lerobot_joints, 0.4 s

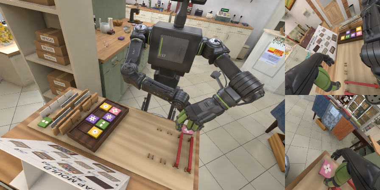R joints 68 -5 -87 72 85 -55 -31, 381 212 55, 0 0 -100, -21 98 0, 70, tips 15 5 125, 24 89 126, 6 89 125, -10 40 66, -22 40 59. L joints 72 36 -48 83 85 -84 -23, 557 157 250, 0 0 -100, -47 88 0, 60, tips 15 -9 125, 24 -84 125, 6 -84 126, -10 -40 66, -21 -39 59. Torso joints 456. Base. Camera 926 52 647, -75 -18 -64, -31 95 10
{"right_j1.pos": 67.8, "right_j2.pos": -5.2, "right_j3.pos": -86.6, "right_j4.pos": 72.5, "right_j5.pos": 85.0, "right_j6.pos": -55.1, "right_j7.pos": -30.6, "right_grip.pos": 72, "right_thumb_x.pos": 15.1, "right_thumb_y.pos": 4.5, "right_thumb_z.pos": 124.6, "right_index_x.pos": 23.6, "right_index_y.pos": 88.8, "right_index_z.pos": 125.6, "right_middle_x.pos": 6.0, "right_middle_y.pos": 89.4, "right_middle_z.pos": 125.3, "right_ring_x.pos": -10.0, "right_ring_y.pos": 40.4, "right_ring_z.pos": 66.0, "right_little_x.pos": -21.5, "right_little_y.pos": 39.5, "right_little_z.pos": 59.2, "left_j1.pos": 71.9, "left_j2.pos": 36.2, "left_j3.pos": -47.6, "left_j4.pos": 83.4, "left_j5.pos": 84.5, "left_j6.pos": -84.2, "left_j7.pos": -22.6, "left_grip.pos": 63, "left_thumb_x.pos": 14.9, "left_thumb_y.pos": -8.7, "left_thumb_z.pos": 124.6, "left_index_x.pos": 23.5, "left_index_y.pos": -84.0, "left_index_z.pos": 125.4, "left_middle_x.pos": 6.1, "left_middle_y.pos": -84.3, "left_middle_z.pos": 125.5, "left_ring_x.pos": -9.8, "left_ring_y.pos": -40.3, "left_ring_z.pos": 65.8, "left_little_x.pos": -21.5, "left_little_y.pos": -38.8, "left_little_z.pos": 59.4, "t1.pos": 456.2, "forward.pos": 0.0, "left.pos": 0.0, "turn_left.pos": 0.0}

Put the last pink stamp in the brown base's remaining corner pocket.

{"right_j1.pos": 65.3, "right_j2.pos": -6.0, "right_j3.pos": -87.6, "right_j4.pos": 69.7, "right_j5.pos": 84.1, "right_j6.pos": -53.7, "right_j7.pos": -33.5, "right_grip.pos": 73, "right_thumb_x.pos": 15.2, "right_thumb_y.pos": 4.2, "right_thumb_z.pos": 124.6, "right_index_x.pos": 23.7, "right_index_y.pos": 88.9, "right_index_z.pos": 125.6, "right_middle_x.pos": 6.0, "right_middle_y.pos": 89.2, "right_middle_z.pos": 125.3, "right_ring_x.pos": -10.1, "right_ring_y.pos": 40.4, "right_ring_z.pos": 66.4, "right_little_x.pos": -21.1, "right_little_y.pos": 39.0, "right_little_z.pos": 59.2, "left_j1.pos": 71.9, "left_j2.pos": 36.2, "left_j3.pos": -47.6, "left_j4.pos": 83.4, "left_j5.pos": 84.5, "left_j6.pos": -84.2, "left_j7.pos": -22.6, "left_grip.pos": 63, "left_thumb_x.pos": 14.9, "left_thumb_y.pos": -8.4, "left_thumb_z.pos": 124.5, "left_index_x.pos": 23.5, "left_index_y.pos": -84.2, "left_index_z.pos": 125.4, "left_middle_x.pos": 6.4, "left_middle_y.pos": -84.7, "left_middle_z.pos": 125.4, "left_ring_x.pos": -9.8, "left_ring_y.pos": -40.3, "left_ring_z.pos": 65.7, "left_little_x.pos": -21.3, "left_little_y.pos": -38.8, "left_little_z.pos": 59.4, "t1.pos": 456.2, "forward.pos": 0.0, "left.pos": 0.0, "turn_left.pos": 0.0}
